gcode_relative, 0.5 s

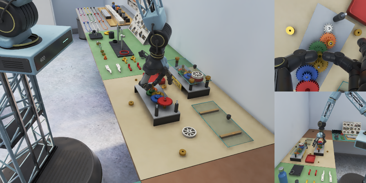R 584 139 95, -10 20 -97, 64 76 9, 8, tips 0 -18 158, 30 94 177, 0 14 159, -30 94 177. Base. Camera 670 -787 666, -14 83 -54, 99 17 0

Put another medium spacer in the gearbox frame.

G91 G1 X-0.3 Y0.2 Z-16.0 A0.0 B0.0 C0.0 S0.0
